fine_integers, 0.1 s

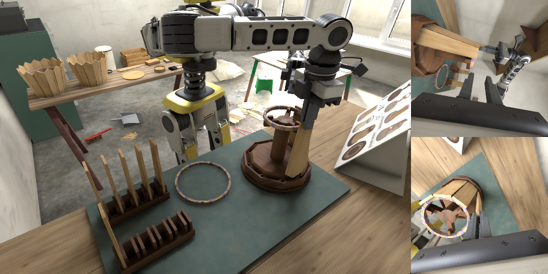R 531 -155 242, 2 -1 -100, 86 -51 2, 5. L 393 37 233, 40 -92 0, 0 0 100, 26. Base. Camera 702 -682 568, -57 57 -59, 72 70 -1
53145,-15479,24200,27178,15488,195,495,39302,3707,23346,15446,3204,3219,2577,0,0,0

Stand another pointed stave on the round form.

52850,-15341,22901,27105,15447,235,0,39322,3699,23319,15445,3203,3213,2577,-22,0,-3
